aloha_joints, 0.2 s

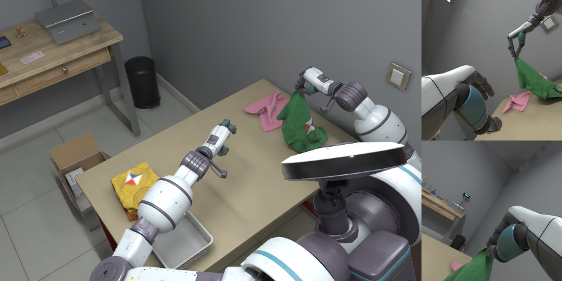R joints 23 50 29 132 35 -60 25, 644 -509 333, 64 -10 -76, 75 -10 65, 0, tips 20 46 154, 27 63 155, 6 59 154. L joints 92 36 -75 112 48 -19 23, 691 -166 228, 28 -62 -73, -32 66 -68, 56, tips 21 -20 153, 30 -96 155, 6 -96 155. Torso joints 438. Base. Camera -140 536 1307, 57 -42 -70, -63 -77 -5
[1.600, 0.627, -1.310, 1.953, 0.834, -0.323, 0.410, 0.47, 0.021, -0.020, 0.153, 0.030, -0.096, 0.155, 0.006, -0.096, 0.155, 0.402, 0.880, 0.513, 2.298, 0.615, -1.051, 0.439, 0.00, 0.020, 0.046, 0.154, 0.027, 0.063, 0.155, 0.006, 0.059, 0.154, 0.438, 0.000, 0.000, 0.000]

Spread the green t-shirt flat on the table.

[1.619, 0.641, -1.323, 1.959, 0.858, -0.325, 0.406, 0.47, 0.021, -0.020, 0.153, 0.030, -0.096, 0.155, 0.006, -0.096, 0.155, 0.474, 0.896, 0.460, 2.312, 0.573, -1.066, 0.482, 0.00, 0.025, 0.077, 0.142, 0.029, 0.043, 0.147, 0.007, 0.052, 0.150, 0.438, 0.000, 0.000, 0.000]
